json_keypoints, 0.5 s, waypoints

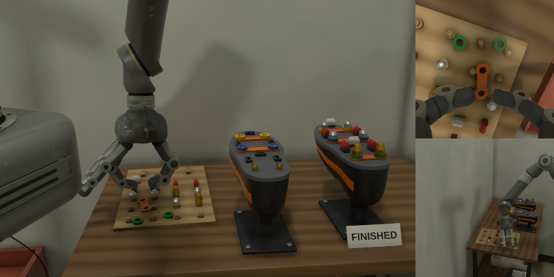R 543 112 55, -14 -1 -99, -69 72 8, 22, tips 0 -25 158, 30 125 157, 0 20 160, -30 124 157. Base. Camera -159 -379 427, 86 40 -30, 41 -91 -3
{"arm": {"points": [559.3, 113.9, 173.8, 557.4, 97.0, 53.2, 528.5, 127.4, 56.7], "thumb": [0.0, -25.0, 158.1], "index": [30.3, 124.5, 156.9], "middle": [0.0, 20.4, 160.1], "ring": [-30.3, 124.4, 157.3]}, "base": [0.0, 0.0, 0.000]}

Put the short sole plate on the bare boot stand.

{"arm": {"points": [552.1, 117.6, 166.7, 560.5, 99.0, 46.7, 532.7, 128.6, 47.1], "thumb": [0.0, -23.5, 157.8], "index": [30.3, 125.8, 155.9], "middle": [0.0, 20.2, 160.2], "ring": [-30.3, 124.4, 156.3]}}
